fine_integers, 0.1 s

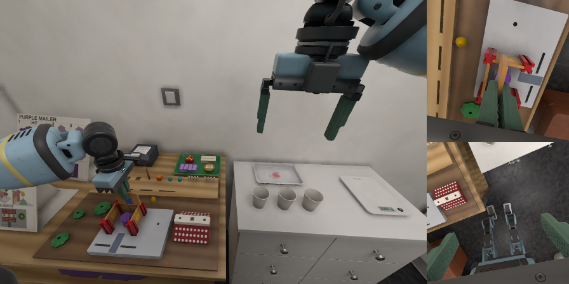R 426 -73 441, 0 0 -100, 0 -100 0, 110. L 409 361 166, 1 0 -100, -99 -15 -1, 4. Base. Camera 142 19 579, 82 18 -54, 21 -98 0
42593,-7262,44131,-31400,30,-4,11000,40919,36097,16580,-23693,20472,-74,377,0,0,0

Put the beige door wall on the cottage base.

42582,-7260,44131,-31406,30,-13,11000,37013,37393,16231,-23782,20461,-3,0,-13,7,0
